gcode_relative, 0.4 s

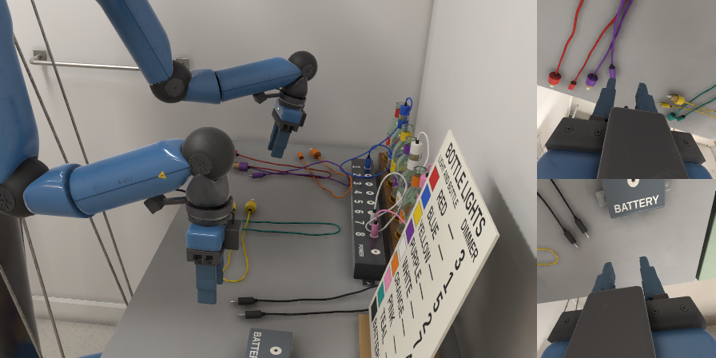R 420 -250 128, 0 0 -100, 0 -100 0, 41. L 453 402 92, -25 -7 -97, 30 -95 -1, 34. Base. Camera 582 -996 675, -9 90 -43, 99 12 3

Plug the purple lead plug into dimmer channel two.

T2 G91 G1 X6.2 Y35.0 Z-13.7 A-5.0 B12.7 C3.9 S33.7
